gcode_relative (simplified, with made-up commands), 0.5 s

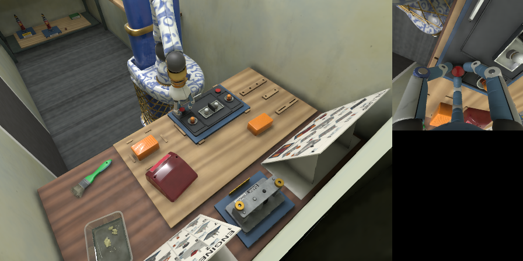R 350 -130 823, 0 2 -100, 100 -1 0, 25, tips 0 -20 146, 18 11 146, -18 10 146. Base. Camera 961 -518 1574, -49 37 -79, 63 78 -2

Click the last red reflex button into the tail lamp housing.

G91 G1 X0.3 Y-0.1 Z-6.9 A0.0 B0.0 C0.0 S9.8
M100 (index) 0.4 -1.3 -0.2
